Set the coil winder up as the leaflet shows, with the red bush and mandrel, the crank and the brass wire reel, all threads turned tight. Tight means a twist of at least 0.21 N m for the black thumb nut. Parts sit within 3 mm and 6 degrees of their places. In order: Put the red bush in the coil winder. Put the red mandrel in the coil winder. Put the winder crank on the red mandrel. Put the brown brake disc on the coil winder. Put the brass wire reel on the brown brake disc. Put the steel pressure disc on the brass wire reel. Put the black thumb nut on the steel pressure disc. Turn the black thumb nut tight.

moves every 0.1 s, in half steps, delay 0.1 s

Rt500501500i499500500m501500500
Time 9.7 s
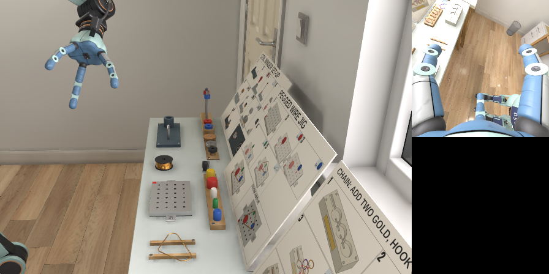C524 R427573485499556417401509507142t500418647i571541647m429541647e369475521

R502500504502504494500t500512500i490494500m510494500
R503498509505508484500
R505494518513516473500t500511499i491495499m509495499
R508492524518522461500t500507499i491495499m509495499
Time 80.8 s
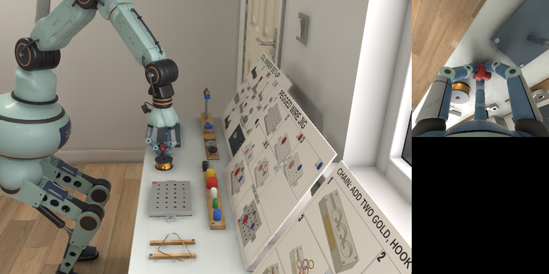C524 R467646553500600500597500524013t500486646i514507645m488507645e413533598

R500504500m511491493
R500500500
hold
hold
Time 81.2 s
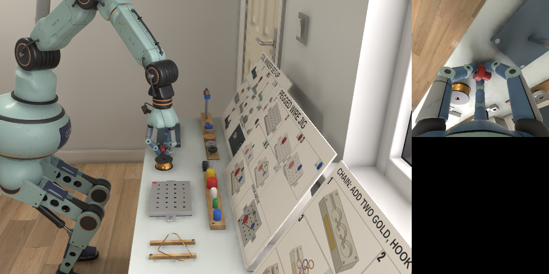C524 R467647553500600500597500524013t500486646i513507645m487506645e413533598

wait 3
Rt500506497i494496497m506496497
Rt500500499i499500500m501500500
Rt500498500i502501500m498501500
Rt500496500i503502500m497502500
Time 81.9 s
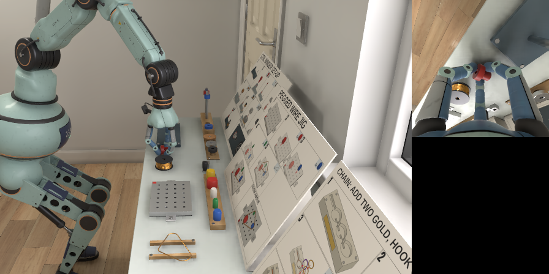C524 R467647553500600500597500524014t500485646i514507645m487507646e413533598

Rt500490500i509505500m491505500
Rt500488500i510506500m490506500
Rt500488501i506504501m493505501
hold
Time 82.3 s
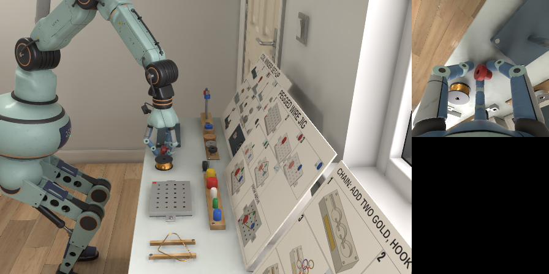C524 R467647553500600500597500524031t500476646i521512646m480511646e413533598

Rt500498500m500501500
Rt500505499i496498499m505498499
Rt500510498i492495497m509495497
Rt500511497i488494495m512493495
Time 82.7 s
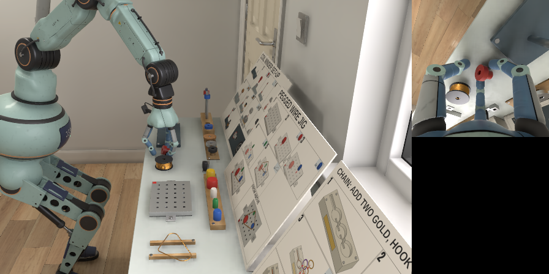C524 R467647553500600500597500524038t500471646i523513646m478513646e413533598

Rt500498501i503502501m496502501
hold
Ri509506504m490506504
Ri504503502m495503502
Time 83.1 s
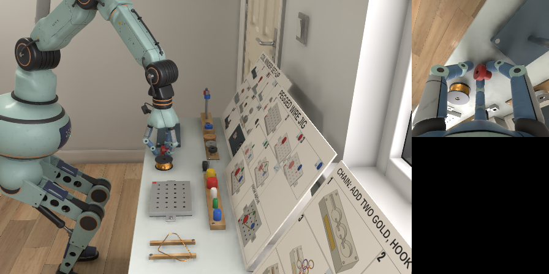C524 R467647553500600500597500524030t500475646i520511645m481511645e413533598

Ri502501501m498501501
Rt500497500i504503500m496503500
R502500501i505503500m495503500
R502498501i505503500
R500494500
